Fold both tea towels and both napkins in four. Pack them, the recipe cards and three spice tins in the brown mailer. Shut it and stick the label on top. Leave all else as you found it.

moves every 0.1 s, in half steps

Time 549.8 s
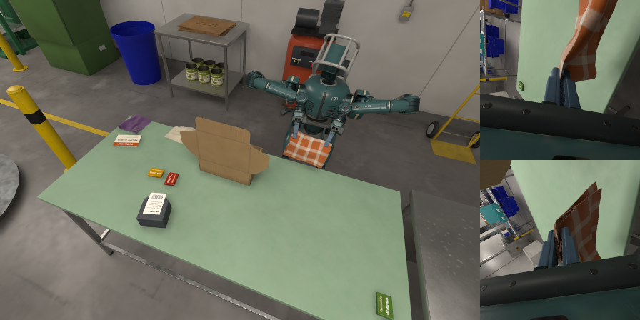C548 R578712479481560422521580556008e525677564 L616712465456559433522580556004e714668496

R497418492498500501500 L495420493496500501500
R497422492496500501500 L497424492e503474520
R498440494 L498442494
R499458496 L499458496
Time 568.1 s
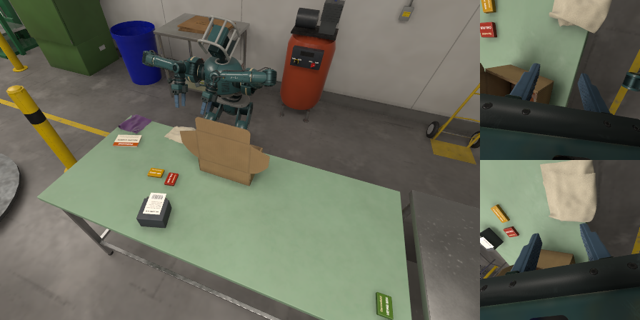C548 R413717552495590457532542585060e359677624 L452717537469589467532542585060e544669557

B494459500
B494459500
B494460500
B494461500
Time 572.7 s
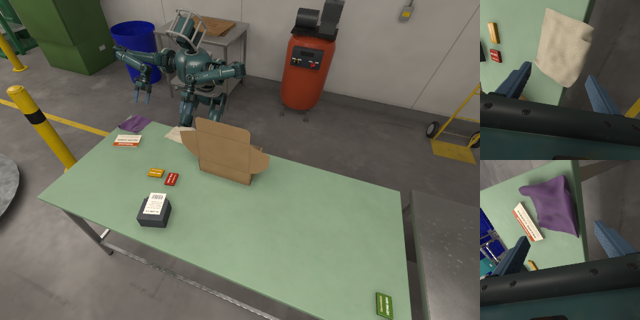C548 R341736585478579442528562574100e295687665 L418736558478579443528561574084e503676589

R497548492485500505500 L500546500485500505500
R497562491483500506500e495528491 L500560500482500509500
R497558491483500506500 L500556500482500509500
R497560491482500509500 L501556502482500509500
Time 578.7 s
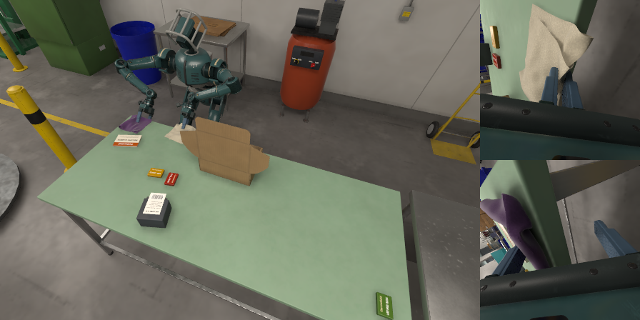C548 R336771574473564428523577560100e295707655 L414761550473564428523577560009e497695579

R504502511
R507500513
R505502513
R505502515
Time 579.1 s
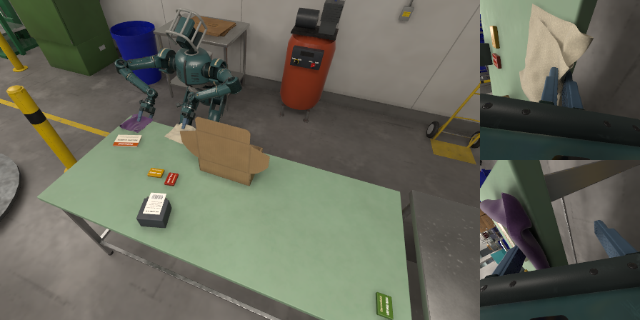C548 R337771576472564429523577560100e295708656 L414761550473564428523577560009e497695579

R506502517
R506502517
R505502515
R507502514
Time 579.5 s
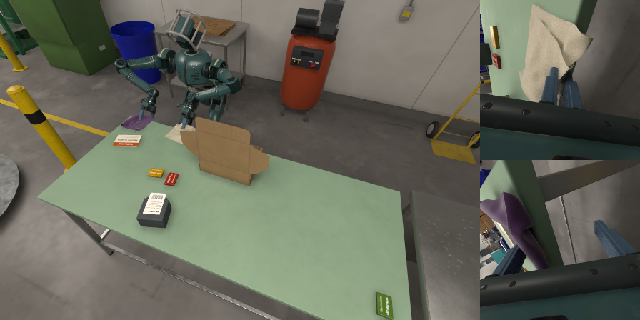C548 R339771580472564429523577560101e295708657 L414761550473564428523577560009e497695579

R505502515
R505502513
R503502509
R503502508
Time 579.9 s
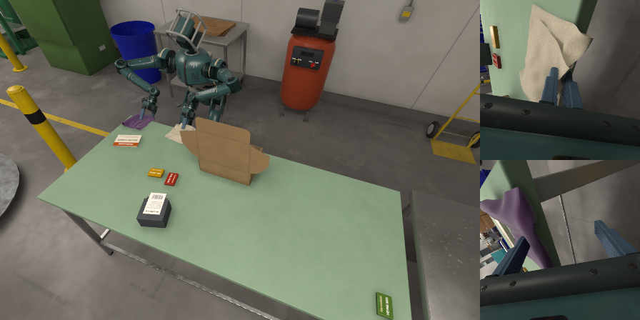C548 R340771582472564429523577560101e294708657 L414761550473564428523577560009e497695579

hold
hold
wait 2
R500492500
R500484500
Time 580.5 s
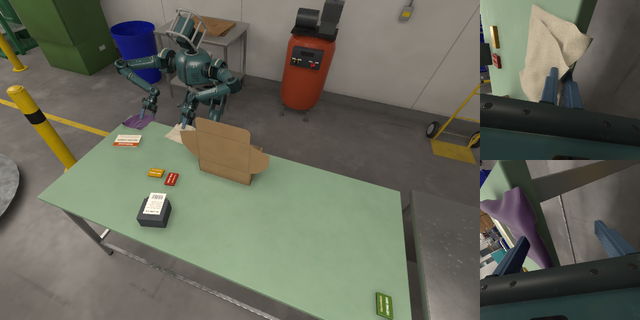C548 R340771583472564429523576560100e294708658 L414761550473564428523577560009e497695579

R497474491
R493468481
R488470472e502476499
R487478469
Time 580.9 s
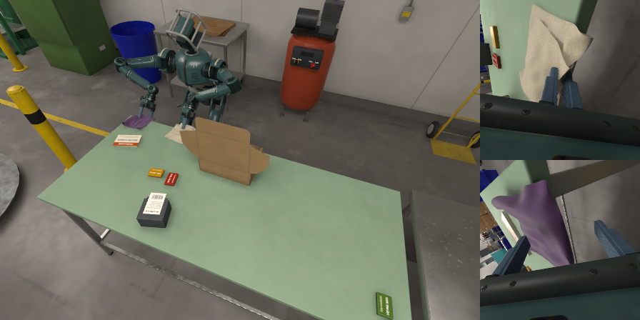C548 R338765580472565429523576560100e294705658 L414761550473564428523577560009e497695579

R486482467
R489484470500500500492
R493482481
R497482491500500500480
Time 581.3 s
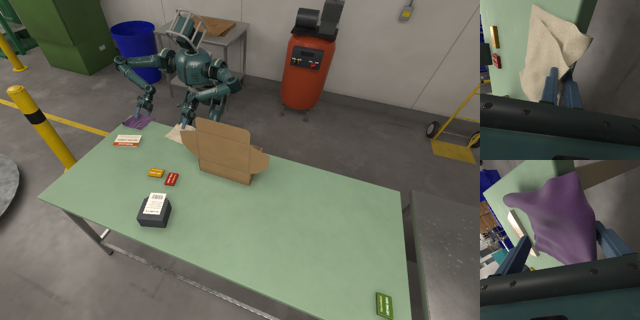C548 R336762574472565429523576560092e295703657 L414761550473564428523577560009e497695579

R500482500
R501482504500500500483
R502484506
R501488504500500500482
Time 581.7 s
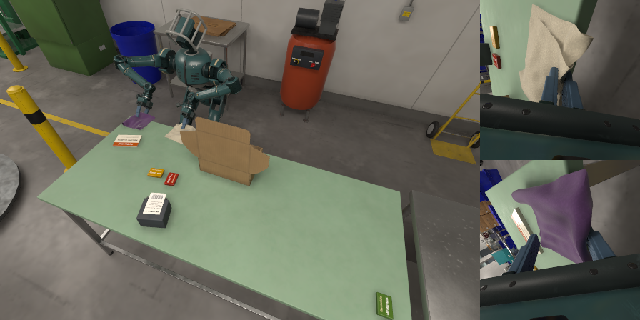C548 R336758574472565429523576560066e295701658 L414761550473564428523577560009e497695579

R501494504
R501496502498500501482
R501498502
R501498502498500501482
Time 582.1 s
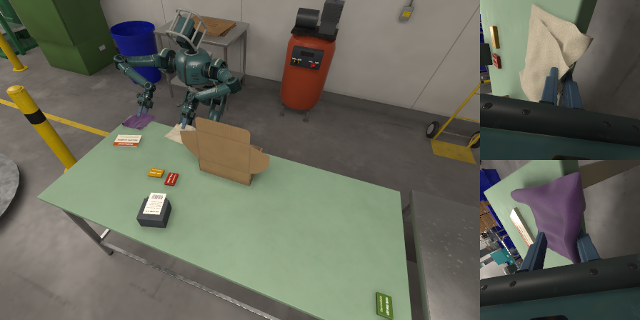C548 R337759576473565429523576561042e294701658 L414761550473564428523577560009e497695579

R501500502
R502508506498500501485
R503512509
R503510509500500500490
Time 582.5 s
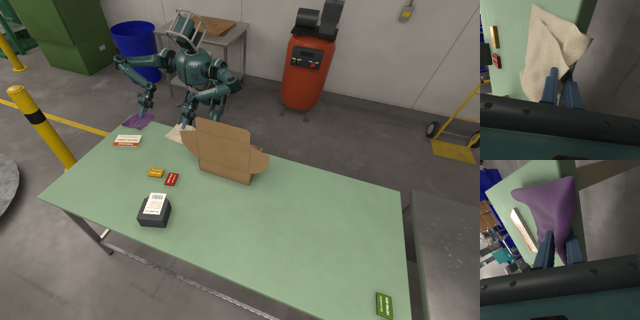C548 R337759577472564429523576560017e294702659 L414761550473564428523577560009e497695579

R503508508
R502508506500500500495
R501508504500500500495
R501508504
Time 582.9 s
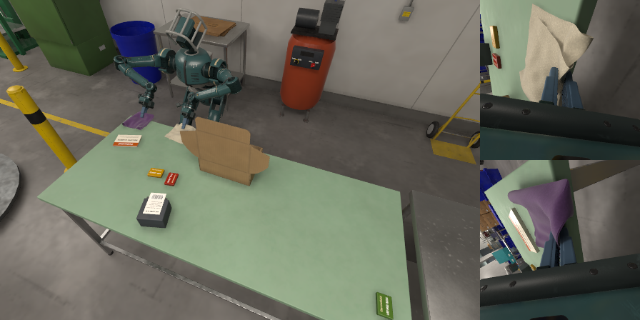C548 R338760578472564428523577560004e294703659 L414761550473564428523577560009e497695579

R501508504
R501506504
R501506504502500499490
R501506502
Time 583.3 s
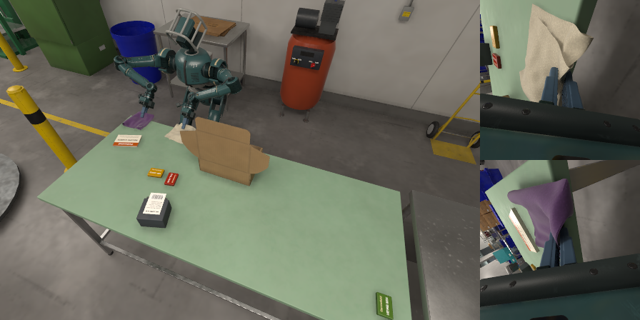C548 R338760578472564428523577559003e294703659 L414761550473564428523577560009e497695579

hold
hold
R501500502 L500492500
R501490502e501484502 L499482498
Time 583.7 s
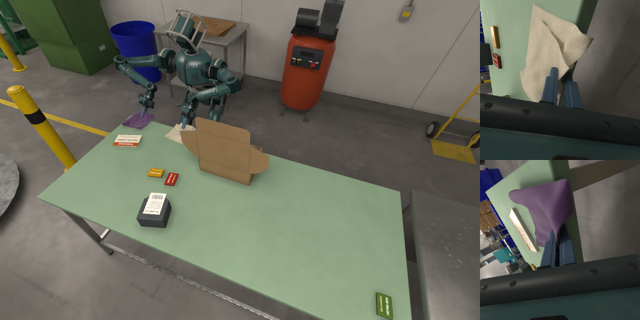C548 R338760578472564428523577560003e294703659 L414760550472564428523577560009e497695579

R501478502 L499472496
R500466500 L499466496
R499460496 L499464496
R498460494 L498462494
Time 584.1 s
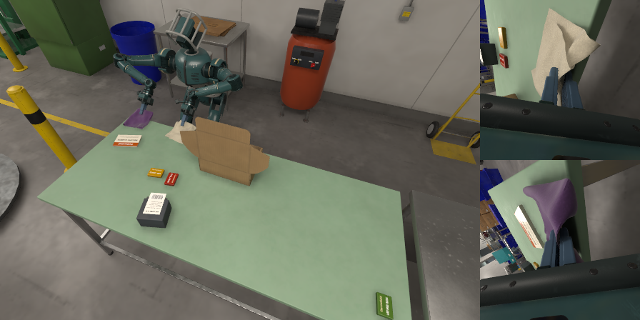C548 R338753578473565429523576561003e294699660 L414753549472564428523577560009e498691580

R495462493 L497462491
R495464491 L496464489
R497472491 L497472491
R499482492 L498480494
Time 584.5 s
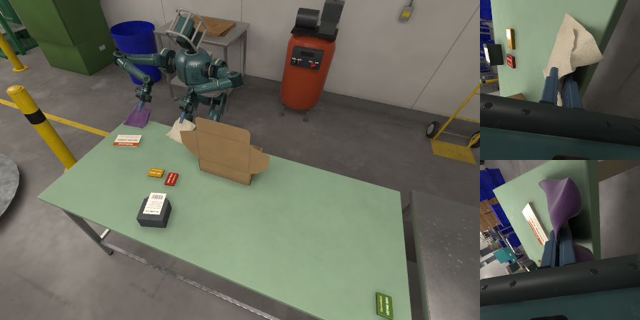C548 R337747576472565429523576561003e294695661 L413746547472564429523577560009e499688582

R499492496 L499490496
hold
hold
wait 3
R497488492506500498500 L498490494505500496500
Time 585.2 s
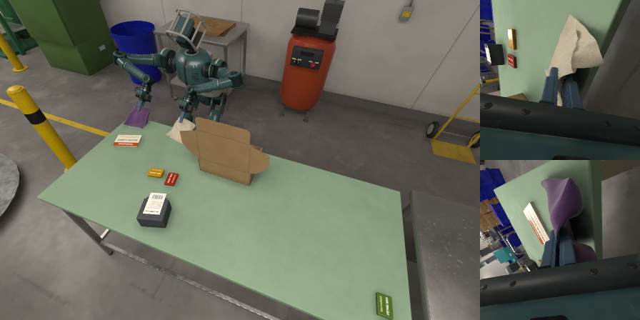C548 R337746576472565429523576560003e294695661 L413746547472564428523577560009e499688582

R495474487511500494500 L496476489513500493500
R493456481518500491500e512464498 L493458481518500491500e493464511
R491448480525500491500 L493448479525500491500e490458514
R493440479526500491500 L493442479526500491500e482464510
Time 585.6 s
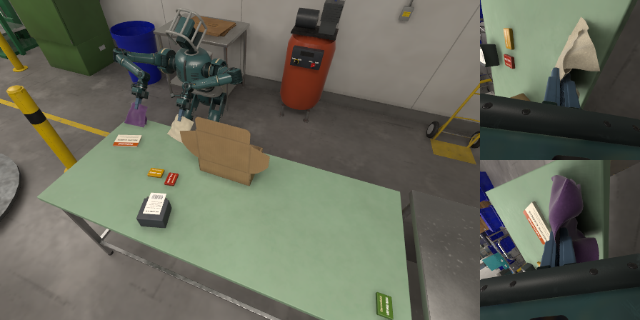C548 R335738572476574438527567569003e296689660 L412738543476574437526567569003e498681584

R497440484526500489500 L494442483526500489500
R500438487522498490500 L494440489522500490500
R500438489518498491500 L493438492519500493500
R503438490517500494500 L495438493517500494500
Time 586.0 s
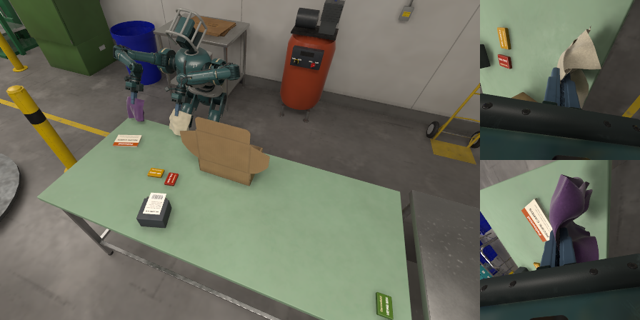C548 R335726569482585451530553579003e300683657 L410725541481585450530553579003e494676585

R505436490517500494500 L495438491516500492500
R507436489517500494500 L495438493516500492500
R507436489515500495500 L496438495517500494500e466476506
R509436490515500495500 L496436495515500495500e465474508
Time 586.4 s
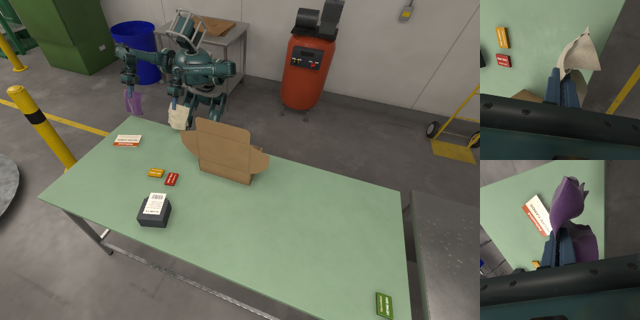C548 R336712567485591461533541585003e306677652 L409713539485591461532542585003e488672586

R512436492515500495500 L497434497514500493500
R512438492513500495500 L496440499514498493500
R512446492513500495500 L498448501513498493500
R509456495509500497500 L498458501509500497500
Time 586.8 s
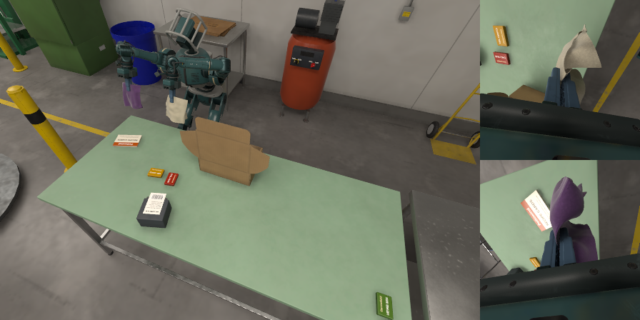C548 R339700566489595471534531589003e315672646 L409700539489595471534531589003e480668587

R508468497508500497500 L498468501508500497500
R504484501 L500482500
R502496499
hold
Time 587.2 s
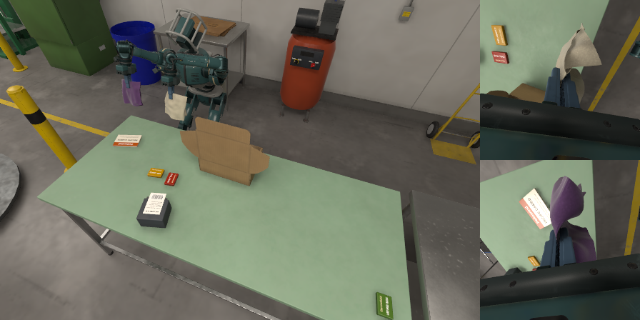C548 R340696565490596475534527590003e318670644 L409696539490596474534528590003e477667587

hold
hold
hold
hold
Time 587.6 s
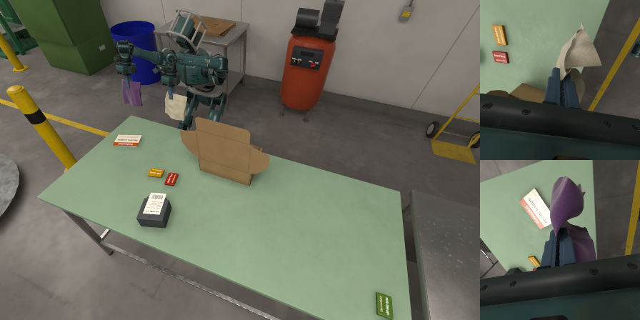C548 R340696565490596474534527590003e318670644 L409696539490596474534528590003e477667587

hold
hold
hold
hold
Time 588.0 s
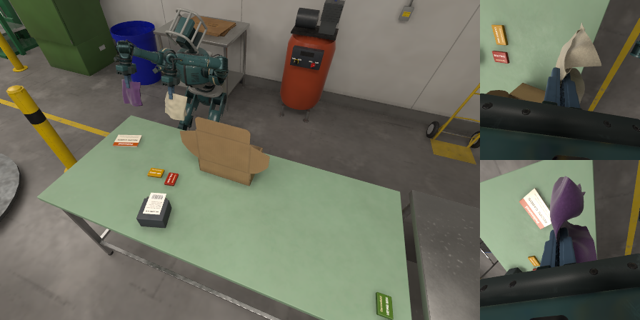C548 R340696565490596474534527590003e318670644 L409696539490596474534528590003e477667587

hold
hold
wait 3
B500501500
B501504500
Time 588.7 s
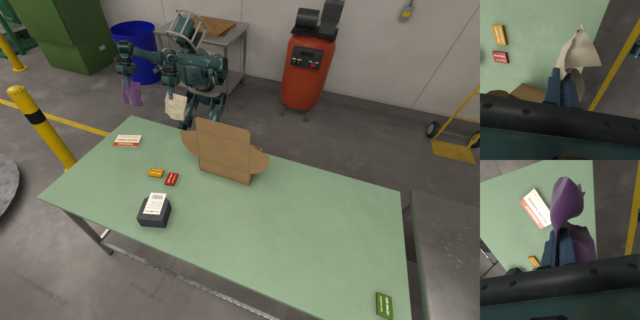C548 R340696565490596474534527590003e318670644 L409696539490596474534528590003e477667587

B501507500
B502510500
B502513500
B503515500
